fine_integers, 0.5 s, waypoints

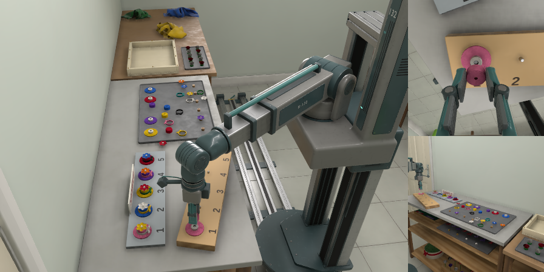R 541 311 94, 0 0 -100, -30 -96 0, 29. Base. Camera 602 1054 944, -10 -80 -59, -99 13 0
54109,31054,9394,-31057,4706,2,2880,0,0,0

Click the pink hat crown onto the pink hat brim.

54104,31053,5647,-31049,4696,-63,0,0,0,0
